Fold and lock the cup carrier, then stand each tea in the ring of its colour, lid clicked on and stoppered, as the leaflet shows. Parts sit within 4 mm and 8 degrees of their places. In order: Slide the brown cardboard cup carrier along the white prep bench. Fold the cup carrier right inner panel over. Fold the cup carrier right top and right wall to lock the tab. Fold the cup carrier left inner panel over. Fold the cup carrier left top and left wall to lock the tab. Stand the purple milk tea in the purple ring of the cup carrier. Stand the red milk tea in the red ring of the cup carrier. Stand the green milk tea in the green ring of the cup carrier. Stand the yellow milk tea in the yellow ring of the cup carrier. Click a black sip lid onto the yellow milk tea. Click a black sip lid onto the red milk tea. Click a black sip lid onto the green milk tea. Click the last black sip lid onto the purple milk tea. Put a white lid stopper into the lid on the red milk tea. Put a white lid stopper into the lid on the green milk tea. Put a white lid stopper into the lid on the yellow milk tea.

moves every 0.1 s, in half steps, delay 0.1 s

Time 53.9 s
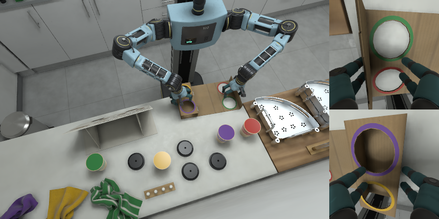C567 R518760380527596505405527482071t519456629i519543629m481543629r481456629e440687416 L594769394489599498402489482069t519542629i519457630m481456630r481542629e654697447

Rt500507500
hold
Rt500507501
hold
R503520503t500508501 L501504498e497496497
R505524504r500497501 L501510498501500498500e495496494
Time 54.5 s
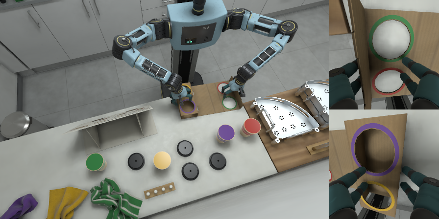C567 R518760380527596505405527482070t519457629i519543629m481543629r481457629e440687416 L594769394489599498402489482070t519543629i519457629m481457630r481543629e654697447

L497510497e491498489
R505524504 L493506496501500503500e494500492
L495498496499500516500
L499488497494500532500
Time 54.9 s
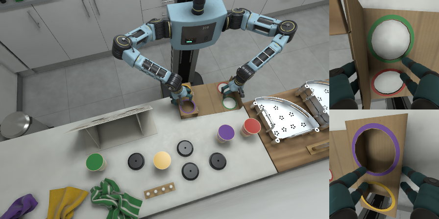C567 R519760381527596505406528482069t519458629i519543629m481543629r481458629e440687416 L593770394490599498402490482071t519543629i519455629m481455629r481543629e653697446

L504478499493500544500m500503500
Rt500506501 L508472500490502551500i500504500m500504500
L508464500490500553500m500505500
Rr500495501 L508458500490500553500i500505500m500506500
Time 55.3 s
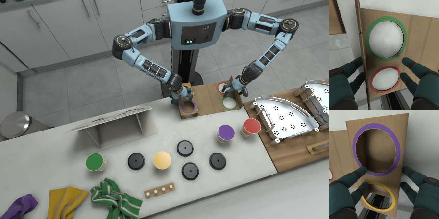C567 R519760381528596505406528482069t519458629i519543629m481543629r481458629e440688416 L593767394469595495406469483073t519543629i519454629m481454629r481543629e658700452

Rt500505501r500494501 L504452499491500550500i500506500
L501446498490500545500m500507500
Rt500504501 L490440497493500536500i500507501
Rr500493501 L478436495496500526500m500508500
